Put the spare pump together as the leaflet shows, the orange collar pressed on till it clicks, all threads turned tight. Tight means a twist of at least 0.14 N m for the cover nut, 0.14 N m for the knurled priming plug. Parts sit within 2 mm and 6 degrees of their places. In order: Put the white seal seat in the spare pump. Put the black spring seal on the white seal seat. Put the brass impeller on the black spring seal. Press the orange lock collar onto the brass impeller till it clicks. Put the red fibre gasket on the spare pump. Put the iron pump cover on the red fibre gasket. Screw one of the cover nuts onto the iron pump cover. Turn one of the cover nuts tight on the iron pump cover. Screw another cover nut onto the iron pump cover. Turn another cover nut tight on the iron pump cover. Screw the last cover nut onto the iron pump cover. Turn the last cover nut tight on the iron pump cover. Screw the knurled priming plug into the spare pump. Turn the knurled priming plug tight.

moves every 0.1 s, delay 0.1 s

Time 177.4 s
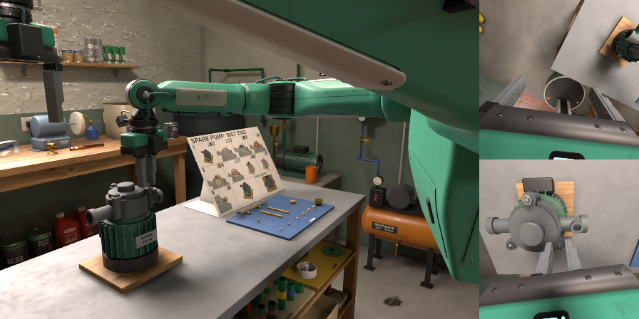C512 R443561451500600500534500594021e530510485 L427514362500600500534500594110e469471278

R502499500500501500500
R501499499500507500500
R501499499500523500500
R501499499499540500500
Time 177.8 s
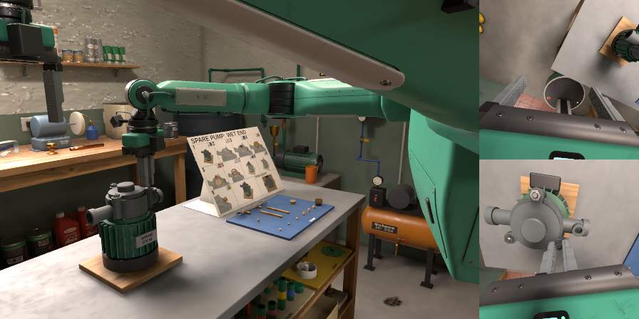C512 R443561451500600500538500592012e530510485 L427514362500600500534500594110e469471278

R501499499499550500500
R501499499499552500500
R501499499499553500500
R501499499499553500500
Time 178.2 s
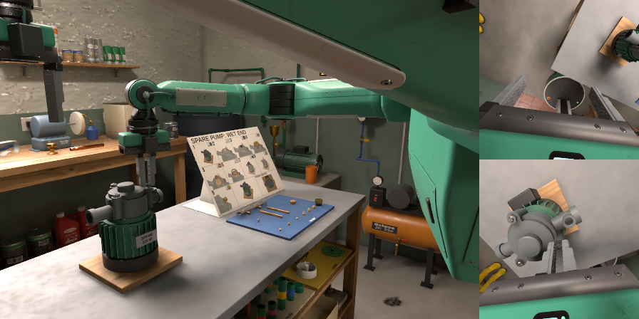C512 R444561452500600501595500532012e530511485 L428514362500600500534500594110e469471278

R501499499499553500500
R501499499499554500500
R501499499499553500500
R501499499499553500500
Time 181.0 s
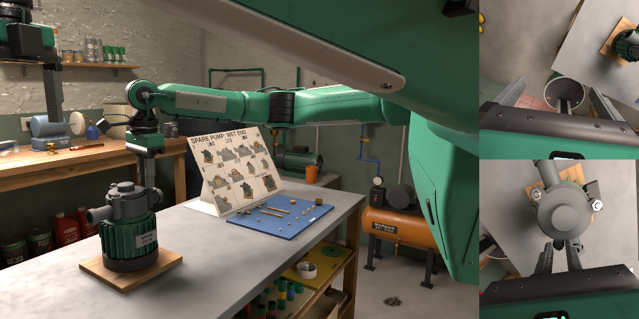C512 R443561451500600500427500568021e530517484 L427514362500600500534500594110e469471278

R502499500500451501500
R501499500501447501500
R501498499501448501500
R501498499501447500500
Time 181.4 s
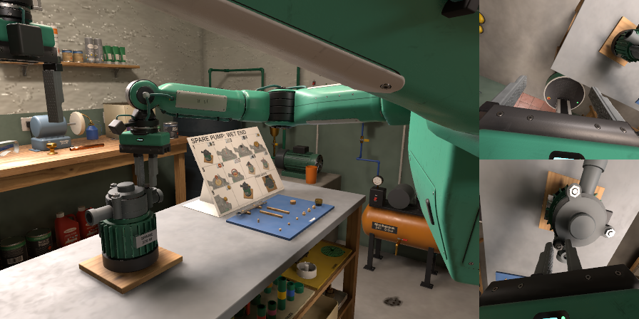C512 R443561451500600500400500501021e530515485 L427514362500600500534500594110e469471278

R501499500501446500500
R501500500500446501500
R501499500500447501500
R502498500501447500500
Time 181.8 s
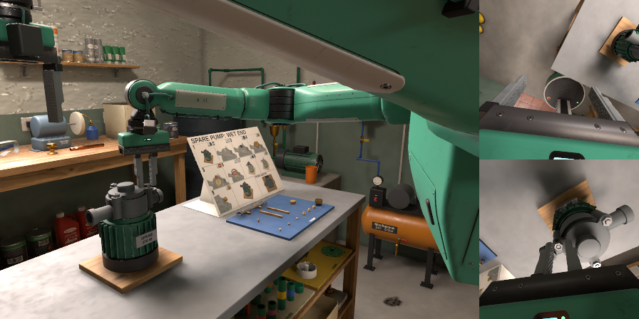C512 R443562451500600500430500428021e530514485 L427514362500600500534500594110e469471278

R502499499501447500500
R501499499500448501500
R501499500500447501500
R501499500500447500500
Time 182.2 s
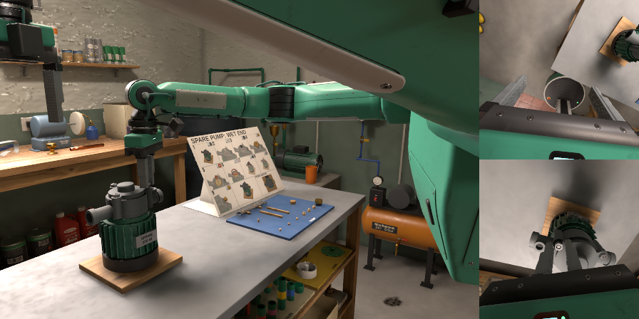C512 R443561451500600500503500400021e530513485 L427514362500600500534500594110e469471278

R501499500501447500500
R501499499501446501500
R502499499500447501500
R502499500500447500500
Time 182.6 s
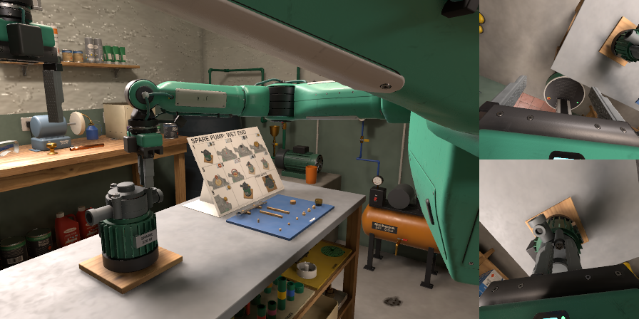C512 R444561451500600500580501441021e530512485 L427514362500600500534500594110e469471278

R501499500500447500500
R501499500500447501500
R501499500501446501500
R501499500501447500500
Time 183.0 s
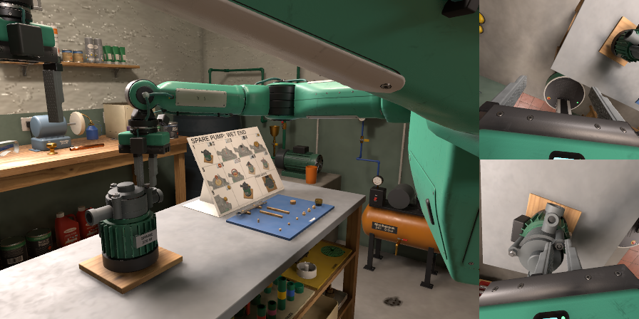C512 R444561451499600500600501507021e531511486 L427514362500600500534500594110e469471278

R501499499501447500500
R502499499500447500500
R502499500500447500500
R501499500501451501500
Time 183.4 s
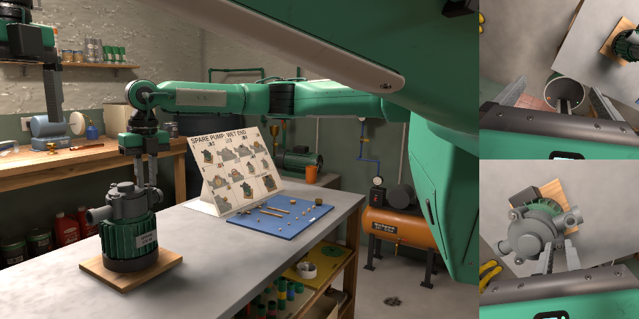C512 R444561451500600500564500577021e530510485 L427514362500600500534500594110e469471278

R501499500500470501500
R501499500500490500479
R501499500500500500500
R501499499500507500500
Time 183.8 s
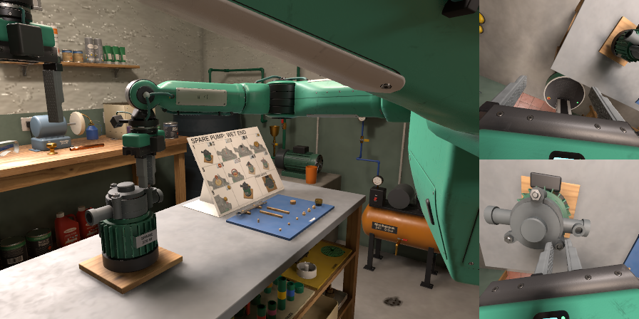C512 R444561451500600500532500595012e530510485 L427514362500600500534500594110e469471278

R501499499500524500500
R501499499500540500500
R501499499499549500500
R501499499499551500500
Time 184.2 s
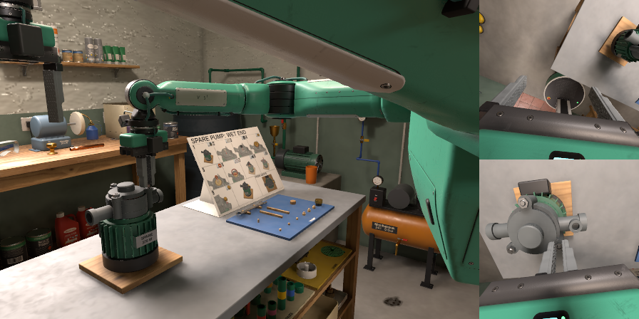C512 R444561451500600501568500573012e530511485 L427514362500600500534500594110e469471278

R501499499499552500500
R501499499499553500500
R501499499499554500500
R501499499499553500500
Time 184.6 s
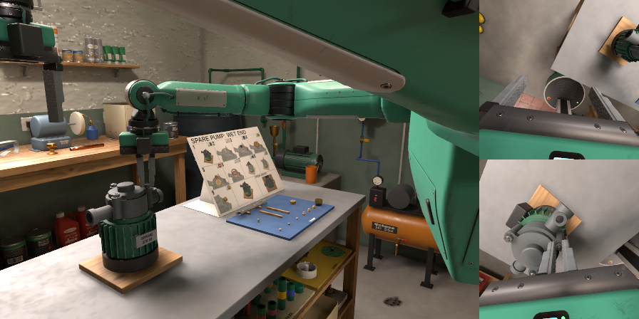C512 R444561452500600501600500501012e530511485 L427514362500600500534500594110e469471278

R501499499499552500500
R501499499499552500500
R501499499499553500500
R501499499499553500500
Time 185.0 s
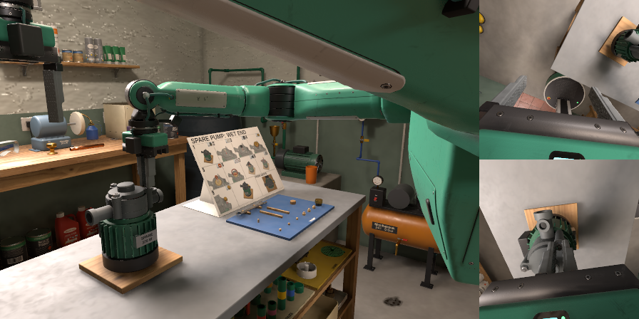C512 R444562451500600501571500430012e530513485 L427514362500600500534500594110e469471278

R500499499499554500500
R500499499499553500500
R500499499499553500500
R500499499499554500500
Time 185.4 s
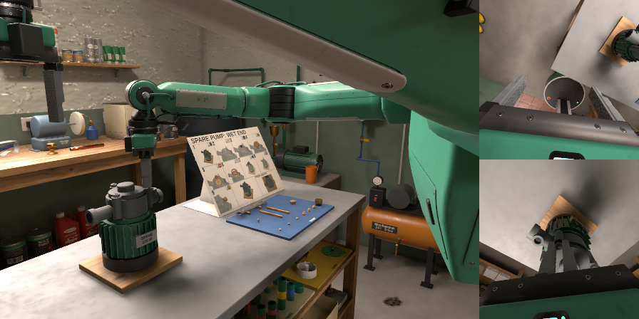C512 R444562451500600500498500400012e530514485 L428514362500600500534500594110e469471278

R500499500499553500500
R500499500499553500500
R501499500500554500500
R501499500500553500500
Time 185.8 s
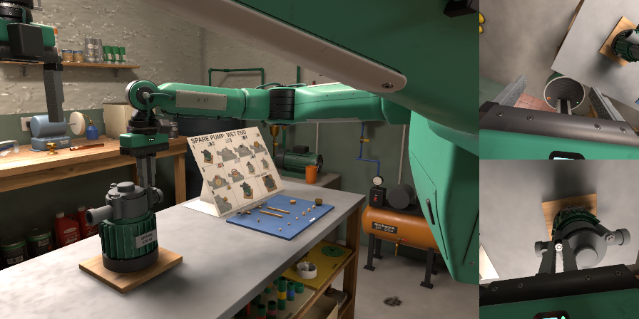C512 R444562451500600500420500440012e530515485 L427514362500600500534500594110e469471278

R501499500499554500500
R501499500499553500500
R501499500499552500500
R501499500499553500500
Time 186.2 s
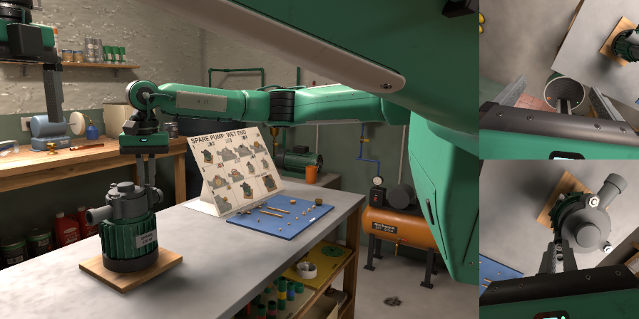C512 R444562451500600500400500506012e530517485 L427514362500600500534500594110e469471278

R501499500499554499500
R501499500499549499500
R501499500499530500500
hold
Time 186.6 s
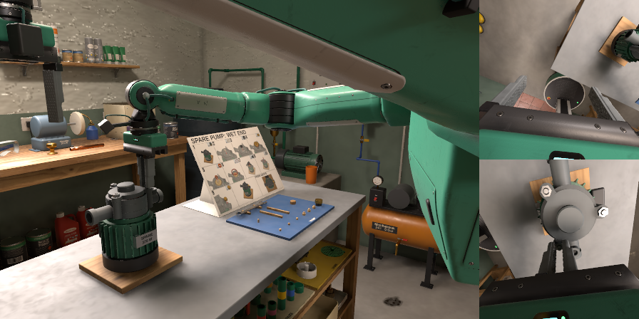C512 R444562451500600501430499572012e530518484 L427514362500600500534500594110e469471278

R501499500500502500500
hold
hold
R501499500500498500510
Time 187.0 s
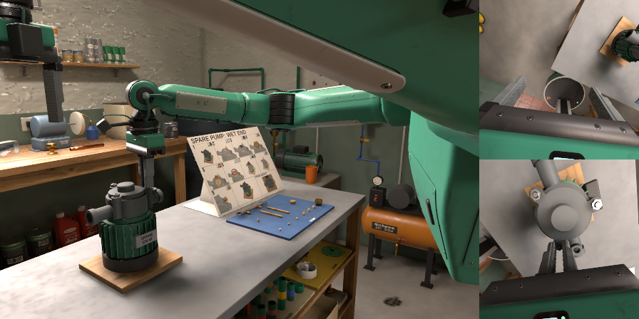C512 R444562451500600500433500575012e530518484 L427514362500600500534500594110e469471278

R501499500500493500509
R501499500500477500500
R501499499500460500500
R502498499501450501500
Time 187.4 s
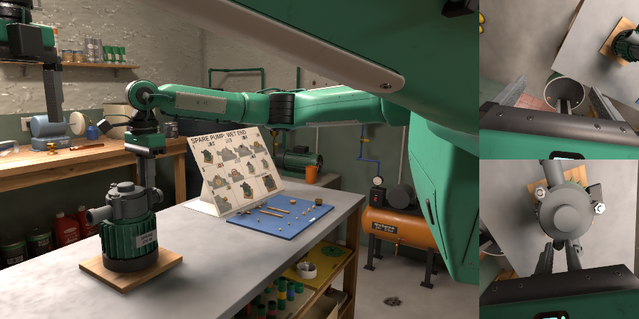C512 R443562451500600500417500556021e530518484 L427514362500600500534500594110e469471278

R502498500501448501500
R501499500501447500500
R501499500500447500500
R501499500500448501500
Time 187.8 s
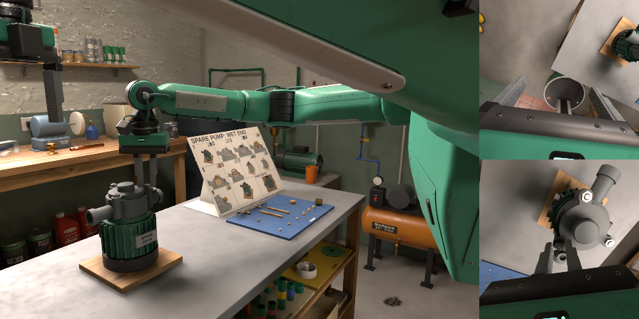C512 R443562451500600500402500481021e530516484 L427514362500600500534500594110e469471278

R502499500500447501500
R502499499501446501500
R501499499501446501500
R501499500501448500500
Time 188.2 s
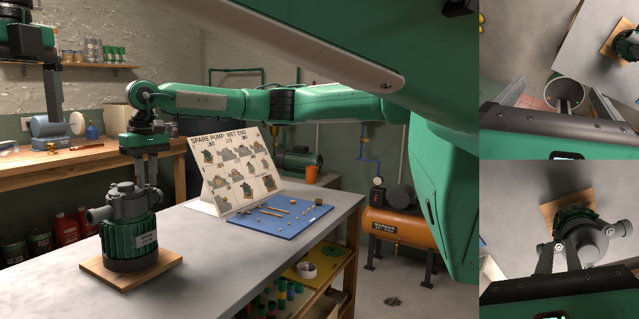C512 R444562451500600500447500415021e530514485 L427514362500600500534500594110e469471278

R501499500500448500500
R501499500500447500500
R501499500500447501500
R501498499500448501500
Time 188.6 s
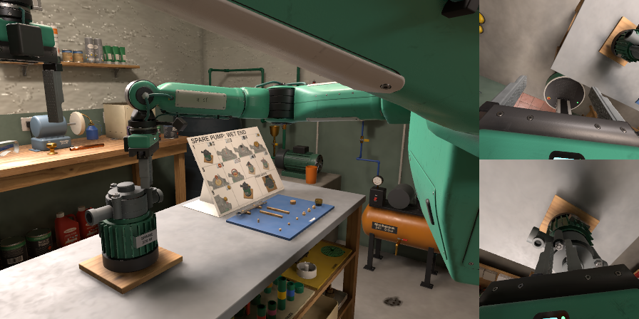C512 R443562451500600500534500406021e530513485 L427514362500600500534500594110e469471278

R502499500501448501500
R501499500501447501500
R501499500500447500500
R501499499500448500500
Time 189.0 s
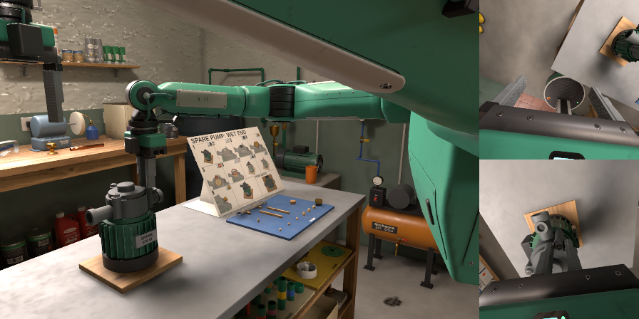C512 R443562451500600500587501450021e530512485 L427514362500600500534500594110e469471278

R501499499501447501500
R502499500501447501500
R502499500500447500500
R501499500500447500500
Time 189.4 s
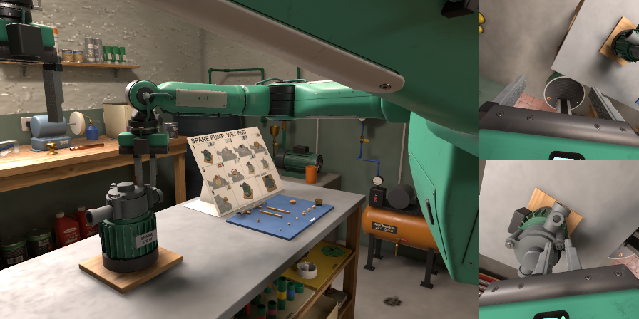C512 R444562451500600500596500528021e531511485 L427514362500600500534500594110e469471278

R501499500501447500500
R501499500501446501500
R501499499500450501500
R502499500500470500500
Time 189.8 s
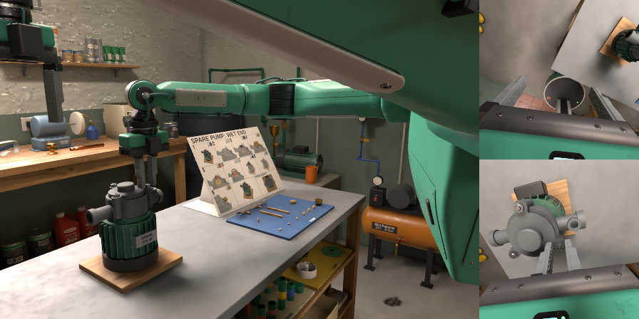C512 R443562451499600500539500592021e531511486 L427514362500600500534500594110e469471278

R501499500501490500479
R501499499500500500500
R501499499500507500500
R501499499500524500500
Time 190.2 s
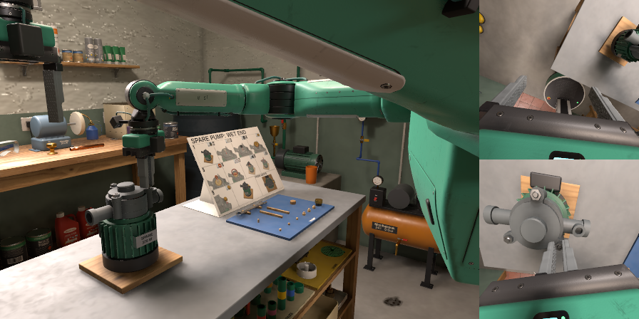C512 R444562451500600500533500594012e530510485 L427514362500600500534500594110e469471278

R501499499499540500500
R501499499499549500500
R501499499499552500500
R501499499499552500500
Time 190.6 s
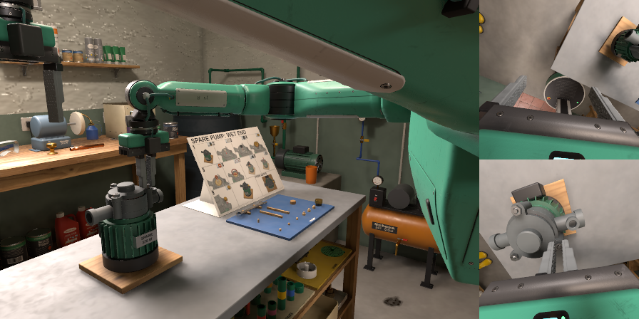C512 R444562452500600501581500558012e530511485 L427514362500600500534500594110e469471278

R501499499499553500500
R501499499499553500500
R501499499499553500500
R501499499499553500500
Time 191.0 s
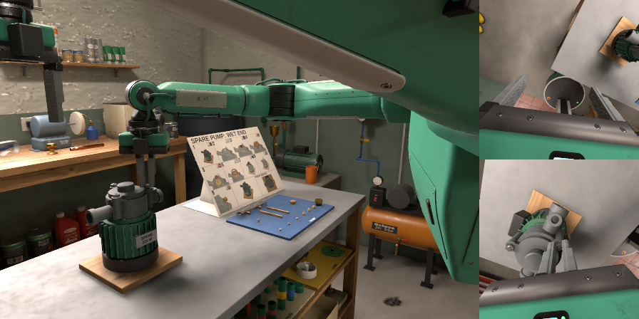C512 R444562452500600501598500482012e530512485 L427514362500600500534500594110e469471278

R501499499499553500500
R501499499499553500500
R501499499499553500500e498499498
R500499499499552500500
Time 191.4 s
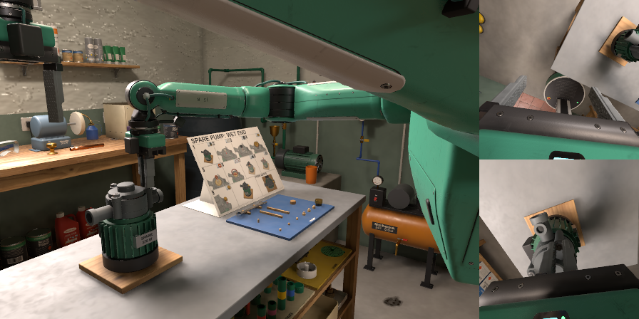C512 R444562451500600501555501416012e530512485 L427514362500600500534500594110e469471278

R500499499499553500500
R500499499499553500500
R500499499499552500500
R500499500499553500500
